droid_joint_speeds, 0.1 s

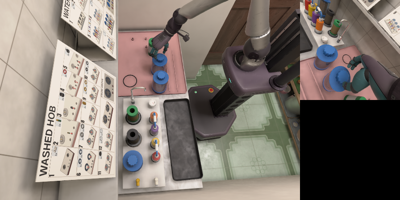R joints 36 30 6 110 59 31 -105, 502 -143 992, 0 0 -100, 91 41 0, 46, tips 15 15 124, 23 76 125, 6 77 126, -10 43 56, -22 42 51. Torso joints 747. Base. Camera 678 491 1881, -8 -37 -92, -99 14 3

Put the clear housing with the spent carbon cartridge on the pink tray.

[-0.67, -0.36, -0.11, 0.09, -0.28, -0.38, 1.12, 0.23, 0.000, -0.008, 0.010, 0.000, 0.000, 0.000, 0.000, 0.013, -0.001, 0.000, 0.000, 0.010, 0.010, -0.010, 0.040, 0.000, 0.000, 0.000, 0.00]
